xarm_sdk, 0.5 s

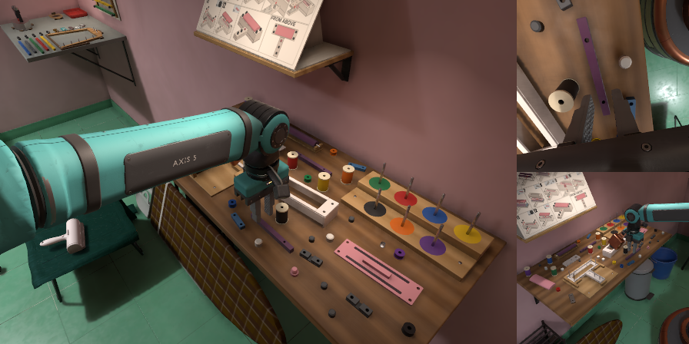R 555 52 51, 0 0 -100, -100 6 0, 24. Camera 214 -334 588, 51 59 -63, 74 -67 -3
arm.set_servo_cartesian([555.4, 51.6, 51.0, 179.8, 0.2, -93.4])
arm.set_gripper_position(186)

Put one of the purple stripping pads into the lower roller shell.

arm.set_servo_cartesian([557.1, 24.8, 47.0, 179.8, 0.2, -93.4])
